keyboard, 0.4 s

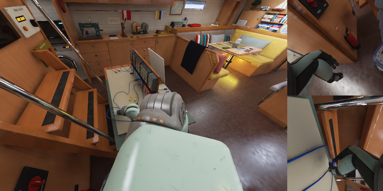R -168 608 426, -13 74 66, -98 0 -20, 4, tips 12 28 104, 13 51 105, 6 38 53. L -211 876 -378, 0 100 1, 91 0 -42, 22, tips 12 -22 104, 18 -57 105, 4 -57 105. Base. Head -75 44. Camera 1486, 2 71 71, 100 -3 0

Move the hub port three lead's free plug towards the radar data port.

R> a28 r19 w72 q1 x4 index 0 0 1
